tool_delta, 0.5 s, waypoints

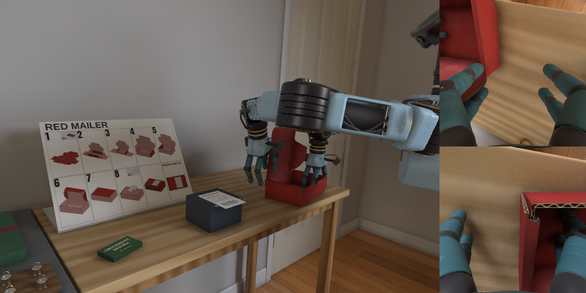R 388 345 1129, 1 100 2, -64 2 -77, 112, tips 19 -66 131, 19 66 131, -19 66 131, -19 -66 131. L 151 249 933, 21 94 26, -60 34 -73, 74, tips 19 45 131, 19 -45 132, -19 -43 132, -19 45 132. Base. Camera 361, 1 18 98, 100 -4 0

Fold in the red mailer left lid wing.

R500499509506500501489i500496502m500497502r500500500 L519458515497491504505t500502500i500497500m500490499r500504500 B500500500
